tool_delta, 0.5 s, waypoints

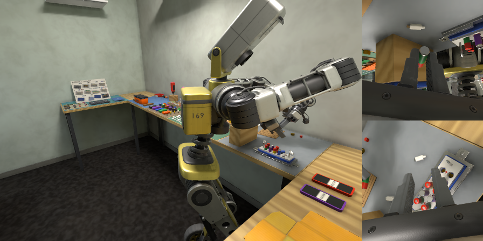R 465 355 781, 68 71 15, -10 30 -95, 26. L 549 402 956, -69 72 -4, -19 -24 -95, 12. Base. Camera 498, -1 33 94, 100 4 0

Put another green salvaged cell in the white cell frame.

R507483497515532503500 L503591495465492479488 B500500500
